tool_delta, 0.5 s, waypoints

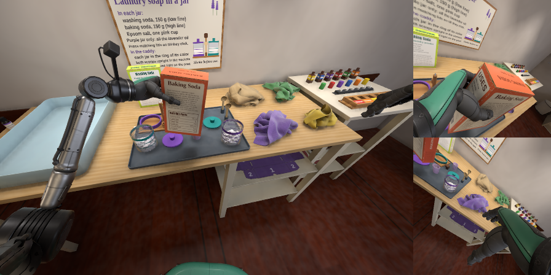R 410 207 240, 0 100 -1, -21 1 98, 96, tips 15 -12 123, 21 106 124, 4 106 125, -13 107 122, -28 104 102. L -97 234 442, 88 46 3, 4 0 -100, 54, tips 14 -5 124, 20 -74 125, 4 -75 125, -13 -76 121, -28 -88 110. Base. Head 3 37. Camera 497, 0 70 72, 100 1 0

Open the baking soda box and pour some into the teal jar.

R500499500t500500500i500500500r500500500 L502501499499500499485t503468496i500517496m501510497r500503499l500499499 B500500500
